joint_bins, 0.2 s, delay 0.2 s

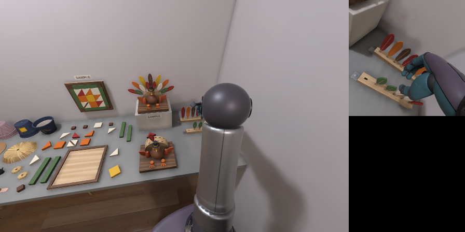R joints 21 25 -14 95 40 27 -53, 568 -253 148, 4 -6 -100, 98 -18 5, 19, tips 15 30 124, 23 64 125, 7 64 125, -10 40 66, -22 39 60. Torso joints 545. Base. Head -20 40. Camera 22 124 681, 72 -26 -64, -34 -94 0

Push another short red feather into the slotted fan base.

148 141 133 113 136 140 113 52 128 128 128 128 128 128 128 128 128 128 128 128 128 128 128 128 128 128 128 128 128
